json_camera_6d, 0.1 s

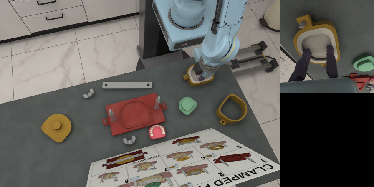R 226 -62 773, -1 39 92, 27 89 -37, 37. Camera 708, 1 -39 -92
{"arm": {"position": [0.226, -0.062, 0.773], "rotation": [0.963, -0.243, 0.115, 0.268, 0.890, -0.370], "gripper": 0.037}}

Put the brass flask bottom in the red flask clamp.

{"arm": {"position": [0.225, -0.063, 0.768], "rotation": [0.963, -0.243, 0.114, 0.268, 0.890, -0.369], "gripper": 0.043}}
